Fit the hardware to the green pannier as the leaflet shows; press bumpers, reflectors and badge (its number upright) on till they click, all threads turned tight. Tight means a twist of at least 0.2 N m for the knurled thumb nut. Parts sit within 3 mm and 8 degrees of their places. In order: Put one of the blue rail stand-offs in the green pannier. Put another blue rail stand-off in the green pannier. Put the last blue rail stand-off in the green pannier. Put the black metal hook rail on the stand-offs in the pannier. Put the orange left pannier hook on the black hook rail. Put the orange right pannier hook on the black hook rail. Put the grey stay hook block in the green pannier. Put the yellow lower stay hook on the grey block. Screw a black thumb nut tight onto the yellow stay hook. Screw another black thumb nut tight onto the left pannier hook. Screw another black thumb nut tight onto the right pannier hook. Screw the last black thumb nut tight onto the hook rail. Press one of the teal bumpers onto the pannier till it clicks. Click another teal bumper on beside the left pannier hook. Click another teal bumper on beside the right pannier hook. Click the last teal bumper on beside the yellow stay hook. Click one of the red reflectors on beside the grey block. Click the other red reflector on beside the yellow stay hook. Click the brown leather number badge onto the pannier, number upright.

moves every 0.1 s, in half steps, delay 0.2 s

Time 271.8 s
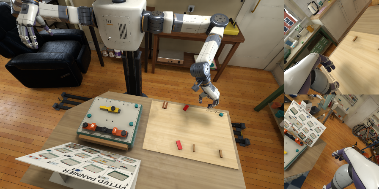C551 R383580399500600500479500402096t515488623i521606624m504606625r487607622l472604602e327571465 L595656359498600501414498551035t515478625i524428625m507428625r490460566l479461559e605587447

L605548503501486498500
L593568502500486500500
L574574503500488500500
L553568502
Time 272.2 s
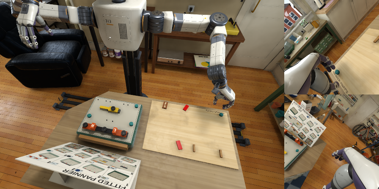C551 R383580399500600500479500402096t515488623i521606624m504606625r487607622l472604602e327571465 L616663359498600501410498543035t515478625i524428625m507428625r490460566l479461559e605587447

L531546500499496498500
L513522499
hold
hold
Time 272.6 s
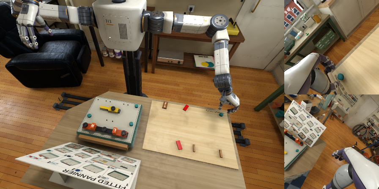C551 R383580398500600500479500402096t515488623i521606624m504606625r487607622l472604602e327571465 L626675359498600501408498538035t515478625i524428625m507428625r490460566l479461559e604587443

hold
L500518500
L500536500
L500550500499500498500
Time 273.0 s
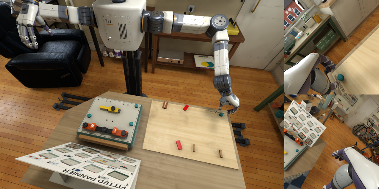C551 R383580399500600500479500402096t515488623i521606624m504606625r487607622l472604602e327571465 L626675359499600501408499538035t515478625i524428625m507428625r490460566l479461559e604587442

L500552500t500498500m500501500
L500544500t500493499i499502500m500503499r500500499
L500530500t500494500i500505500m500505500r499500500
L500514500t500495500i500511500m500511500
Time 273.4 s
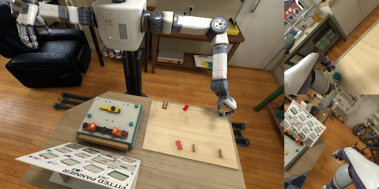C551 R383580399500600500479500402096t515488623i521606624m504606625r487607622l472604602e327571465 L626685359500600500408500538034t515477625i524428625m507429625r490460566l479461559e603588437

L499506502500498500500t500496500i500507500m500504500
L501504502t500495500i500505500m500505500
Lt500500499i500501500m500501500r501500500
Lt501494498i499504499m499504499r501500499
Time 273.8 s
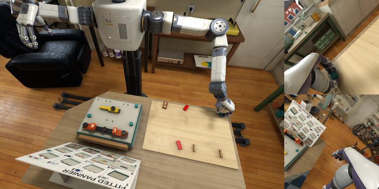C551 R382580399500600500479500402096t515488623i521606624m504606625r487607622l472604602e327571465 L626687359500600500407500538019t515471625i524437625m507437625r489460566l478461559e603589436

L502500501t501487496i499506498m499506497r500500497l501500497
L502476501t502483495i499508497m499507497
L501448502m500507497r500500497
L500436500i498508497m500507497r500500497l501500498
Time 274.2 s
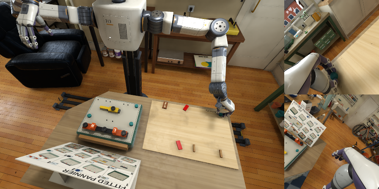C551 R383580399500600500479500402096t515488623i521606624m504606625r487607622l472604602e327571465 L626687359500600500407500537016t515470624i524439625m506439625r490460564l479461558e603589436

L499444502t501485496l501500498
L500466500500502500500r500500497l500500498
Li499508498l500500498
Lr500499497l500500498
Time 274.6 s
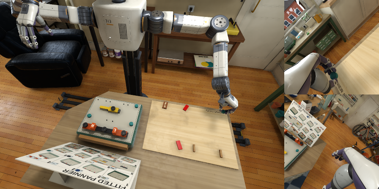C551 R383580399500600500479500402096t515488623i521606624m504606625r487607622l472604602e327571465 L626676360500600500407500537015t515469624i523439625m506439625r490460561l479461555e604587443

hold
Lr500499498l500499498
L489490501500502500500
L470472503500506500500e500502523
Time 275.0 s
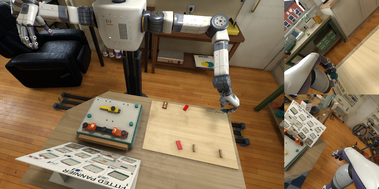C551 R383580398500600500479500402096t515488623i521606624m504606625r487607622l472604602e327571465 L626675359500600500408500538015t515469624i524439625m506439625r490459558l479460553e604587443

L449450505500510500500r499499499l500499499e503500536
L428436508500514500500e503500542
L411432510500516500500e501498537
L400440511500516500500e501500527
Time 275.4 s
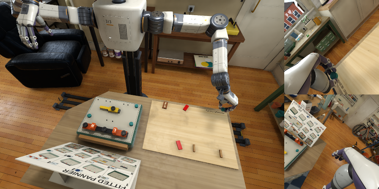C551 R383580398500600500479500402096t515488623i521606624m504606625r487607622l472604602e327571465 L621670360500600500409500541015t515469624i524439625m506439625r490459557l478459551e605587446

L394456511500516500500e500500515
L390472510499518502500
L387486512501518502500
L385494511502518501500
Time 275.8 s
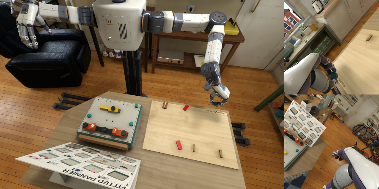C551 R383580399500600500479500402096t515488623i521606624m504606625r487607622l472604602e327571465 L600657362500600499415501552015t515469624i524439625m506439625r490458556l478459551e605587452

L383498513502516501500
L383500513499516502500
L383502513499518502500
L383502513500518500500
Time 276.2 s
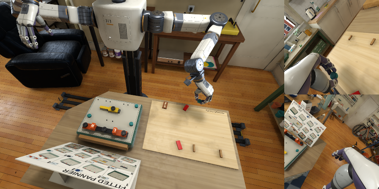C551 R383580399500600500479500402096t515488623i521606624m504606625r487607622l472604602e327571465 L577656365500600500421500562015t515469624i524439625m506439625r490458556l478459551e605586445

L383500511502518501500
L383500511502516501500
L383500513499516502500
L383502513500518500500e459506396
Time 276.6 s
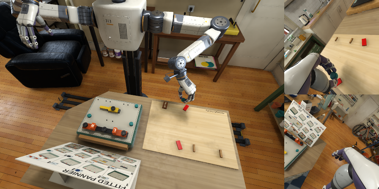C551 R383580399500600500479500402096t515488623i521606624m504606625r487607622l472604602e327571465 L554656367500600499429500571015t515469624i524439625m506439625r490458556l478459551e601588431

L383500513500518500500
L383498511500518500500
L381500512502518501500
L383502513502516501500
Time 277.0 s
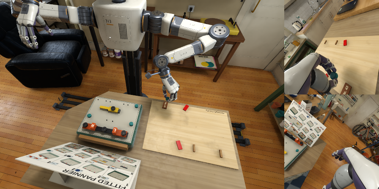C551 R383580399500600500479500402096t515488623i521606624m504606625r487607622l472604602e327571465 L534656369500600499437501578015t515469624i524439625m506439625r490458556l478459551e595589415

L385502513500516500500e404516400
L383500513499516502500i498509497m500507498r500499499e396514408
L383500511499518502500e391514420
L383500513502518501500e389510427
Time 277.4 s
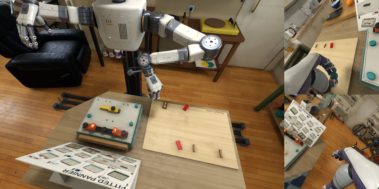C551 R383580398500600500479500402096t515488623i521606624m504606625r487607622l472604602e327571465 L508656372500600499448501585015t515469624i524439625m506439625r490458556l478459551e573593390

L383500513500518500500e375484432
L383498513499518502500e371462441
L383498513499518502500e369462455
L385500513500516500500e370464466
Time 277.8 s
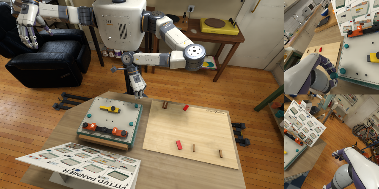C551 R383580399500600500479500402096t515488623i521606624m504606625r487607622l472604602e327571465 L484656375499600499458501591015t515469624i524439625m506439625r490457556l478459551e549591376

L385500513500516500500e373474479
L385500511500518500500e385490488
L383500513499518502500e391502496
L383502513499518502500
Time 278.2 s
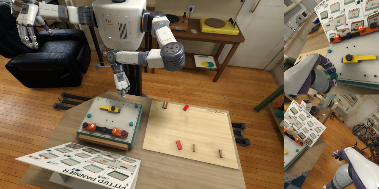C551 R383580399500600500479500402096t515488623i521606624m504606625r487607622l472604602e327571465 L461656377500600499469501595015t515469624i524439625m506439625r490457556l478459551e524586371

L387512512500516500500
L392530511500518500500
L411546510499516502500e426530516
L442554508499512502500e453534513
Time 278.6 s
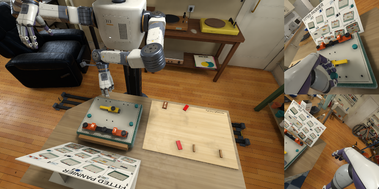C551 R383580399500600500479500402096t515488623i521606624m504606625r487607622l472604602e327571465 L439658380500600499480501598015t515469624i524439625m506439625r490457556l478459551e504589372

L472544503e479540509
L492526500e493526504
Le502510501
hold
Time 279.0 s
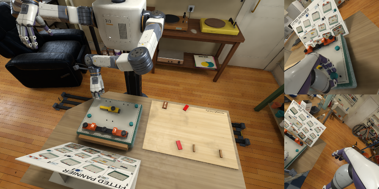C551 R382580399500600500479500402096t515488623i521606624m504606625r487607622l472604602e327571465 L428666381499600499487501599015t515469624i524439625m506439625r490457556l478459551e498594374

hold
hold
L498504501498500499500
L496508501
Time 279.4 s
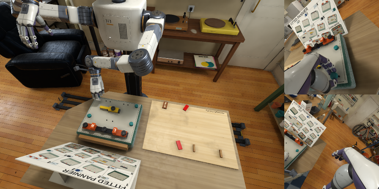C551 R383580399500600500479500402096t515488623i521606624m504606625r487607622l472604602e327571465 L428667381499600499487501599015t515469624i524439625m506439625r490457556l478459551e498596374

L492510500497500497500
L492510498e488514505
L494510498e495522505
L496510501e503526503
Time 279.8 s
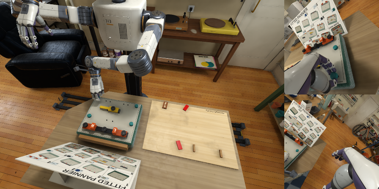C551 R383580399500600500479500402096t515488623i521606624m504606625r487607622l472604602e327571465 L427669381500600497487503599015t515469624i524439625m506439625r490457556l478459551e496597375

L500510500e503522503
L500510500498500499500e501516502
L500510500
L500508500
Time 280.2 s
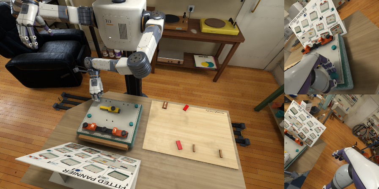C551 R383580399500600500479500402096t515488623i521606624m504606625r487607622l472604602e327571465 L426671381500600497487503599015t515469624i524439625m506439625r490457556l478459551e496601376

L500506500
L500504500
hold
hold
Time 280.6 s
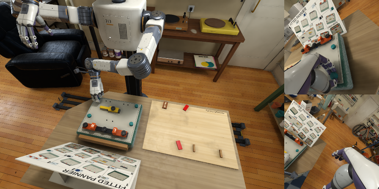C551 R383580399500600500479500402096t515488623i521606624m504606625r487607622l472604602e327571465 L426672381500600496487504599015t515469624i524439625m506439625r490457556l478459551e496602376

hold
Lt501492498i499505498m500504498
Lt500499500i500501500m500501500
Lt500502500i500498500m500498500
L500502500502500501500t500504500i500496500m500496500
L500494500504500499500t500506500i500493500m500493500r500501502l500501501
L500486500508500500500t501507500i500493500m500493500r500501504l500501503
L501478498t501503500i500496500m500496500r500502507l501502507
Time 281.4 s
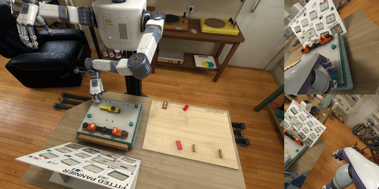C551 R383580399500600500479500402096t515488623i521606624m504606625r487607622l472604602e327571465 L426672381500600497487503599021t514472624i524436625m506436625r490457556l478459551e496602376

L501478496i500499500m500499500
L504484478t500499500r500500502
L503492464r500500502l500500502
L504500468r500500502l500500502
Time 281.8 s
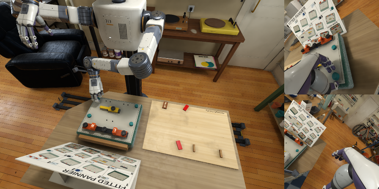C551 R383580399500600500479500402096t515488623i521606624m504606625r487607622l472604602e327571465 L426668380500600500487500599031t515476624i524430625m506430625r490460563l479461557e498600375

L502504486
L501508498r500500502
L500510500
L500514500
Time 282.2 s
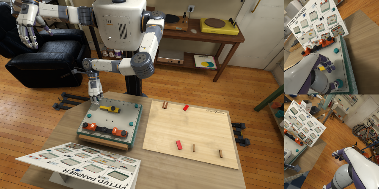C551 R383580398500600500479500402096t515488623i521606624m504606625r487607622l472604602e327571465 L427668375500600500487500599030t515476624i524431625m506430625r490459565l478461559e500600374

L500518500
L502520501t500500501e498504501
L502522499
hold
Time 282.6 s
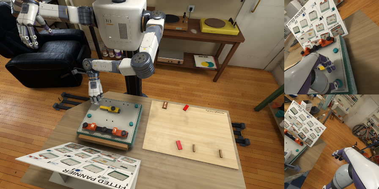C551 R383580399500600500479500402096t515488623i521606624m504606625r487607622l472604602e327571465 L426669376499600500487500599030t514475624i524431625m506430625r490460566l478461559e500600374

Lt501501501
hold
hold
L513486499499498498500t502505501i500497500m500497500
L529454499499496498500t502506501
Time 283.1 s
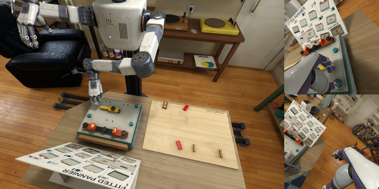C551 R383580399500600500479500402096t515488623i521606624m504606625r487607622l472604602e327571465 L426669376499600501487499599029t514475624i524431625m506430625r490460566l478461559e500600374

L559432497498490499500e550458484
L591438499498486499500t499501500e572460484
L612460498498484499500e590466487
L622480499501482498500e593456491
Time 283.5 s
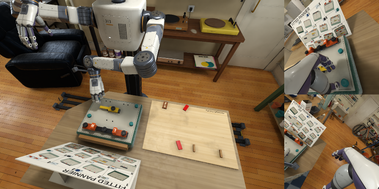C551 R382580398500600500479500402096t515488623i521606624m504606625r487607622l472604602e327571465 L434660375500600501483499598037t516480625i524428625m506428625r490460566l478461559e509594372

L625496496501482498500e598464499
L623500495501482498500t500499500e604474505
L623502497501482498500
L623500497501482498500
